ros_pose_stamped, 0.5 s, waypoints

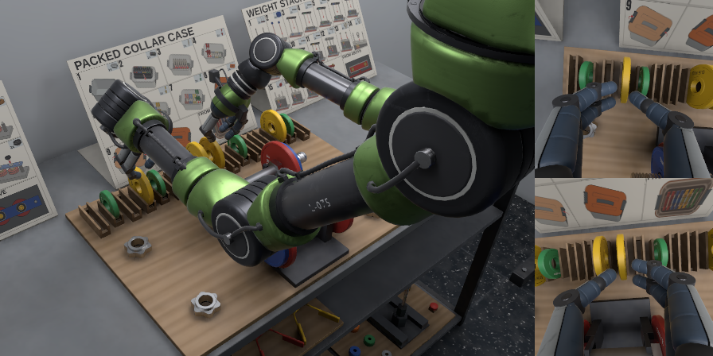R 757 -24 129, 38 0 -93, -1 -100 0, 20, tips 0 -19 145, 12 18 146, -12 18 146. L 761 171 129, 38 0 -93, -1 -100 0, 16, tips 0 16 144, 12 -17 146, -12 -18 146. Base. Camera -105 629 870, 57 -53 -62, -66 -75 4
right_pose: {position: {x: 0.7574, y: -0.0239, z: 0.1294}, orientation: {x: 0.981, y: -0.005, z: 0.192, w: 0.001}}
right_gripper: {position: 0.0199}
right_thumb: {thumb_x: 0.0000, thumb_y: -0.0187, thumb_z: 0.1454}
right_index: {index_x: 0.0115, index_y: 0.0184, index_z: 0.1462}
right_middle: {middle_x: -0.0115, middle_y: 0.0183, middle_z: 0.1464}
left_pose: {position: {x: 0.7615, y: 0.1713, z: 0.1286}, orientation: {x: -0.981, y: 0.007, z: -0.192, w: 0.000}}
left_gripper: {position: 0.0160}
left_thumb: {thumb_x: 0.0000, thumb_y: 0.0156, thumb_z: 0.1438}
left_index: {index_x: 0.0115, index_y: -0.0174, index_z: 0.1455}
left_middle: {middle_x: -0.0115, middle_y: -0.0177, middle_z: 0.1455}
base: {forward: 0.0000, left: 0.0000, turn_left: 0.000}

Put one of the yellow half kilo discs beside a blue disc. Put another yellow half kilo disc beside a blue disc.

right_pose: {position: {x: 0.7582, y: -0.0248, z: 0.1288}, orientation: {x: 0.982, y: -0.005, z: 0.191, w: 0.001}}
right_gripper: {position: 0.0212}
right_thumb: {thumb_x: 0.0000, thumb_y: -0.0198, thumb_z: 0.1456}
right_index: {index_x: 0.0115, index_y: 0.0196, index_z: 0.1465}
right_middle: {middle_x: -0.0115, middle_y: 0.0192, middle_z: 0.1464}
left_pose: {position: {x: 0.7621, y: 0.1712, z: 0.1275}, orientation: {x: -0.981, y: 0.007, z: -0.192, w: 0.000}}
left_gripper: {position: 0.0213}
left_thumb: {thumb_x: 0.0000, thumb_y: 0.0199, thumb_z: 0.1452}
left_index: {index_x: 0.0115, index_y: -0.0184, index_z: 0.1464}
left_middle: {middle_x: -0.0115, middle_y: -0.0186, middle_z: 0.1462}
base: {forward: 0.0001, left: 0.0000, turn_left: 0.000}
